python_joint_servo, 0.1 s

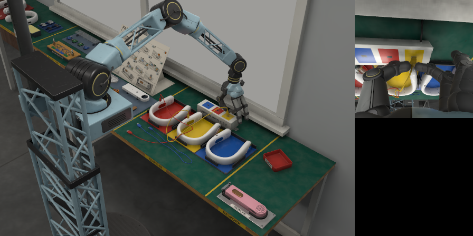R joints -14 78 -35 71 -138 -53 -121, 815 -84 84, -15 -4 -99, 4 -100 4, 8, tips 0 -19 159, 30 99 174, 0 12 160, -30 99 174. Torso joints 699. Base. Camera -637 -1230 1489, 54 57 -62, 73 -68 0
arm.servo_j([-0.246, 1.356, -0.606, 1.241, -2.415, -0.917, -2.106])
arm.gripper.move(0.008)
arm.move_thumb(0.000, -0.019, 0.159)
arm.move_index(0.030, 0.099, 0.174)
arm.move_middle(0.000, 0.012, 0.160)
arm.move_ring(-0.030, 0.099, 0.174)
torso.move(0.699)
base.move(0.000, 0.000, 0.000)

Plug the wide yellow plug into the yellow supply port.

arm.servo_j([-0.245, 1.359, -0.605, 1.238, -2.414, -0.916, -2.106])
arm.gripper.move(0.000)
arm.move_thumb(0.000, -0.014, 0.156)
arm.move_index(0.030, 0.100, 0.174)
arm.move_middle(0.000, 0.007, 0.157)
